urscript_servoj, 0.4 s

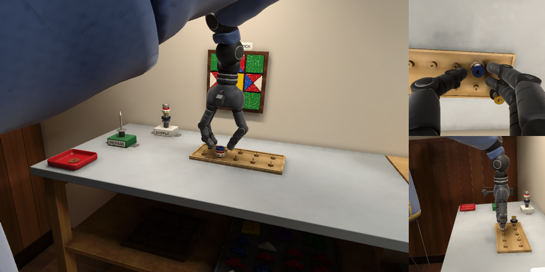R joints 118 18 -117 102 -65 24 63, 748 -1 59, -2 3 -100, -33 94 3, 35, tips 0 -30 177, 15 28 178, -15 28 178. Torso joints 463. Camera 105 -457 331, 74 60 -31, 64 -77 3
servoj([2.0657, 0.3148, -2.0498, 1.7742, -1.1416, 0.4159, 1.0992])
rq_move(196)
set_thumb([0.000, -0.030, 0.177])
set_index([0.015, 0.028, 0.178])
set_middle([-0.015, 0.028, 0.178])
set_torso([0.463])

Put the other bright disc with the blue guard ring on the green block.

servoj([2.0554, 0.3115, -2.0673, 1.7797, -1.1186, 0.3985, 1.1072])
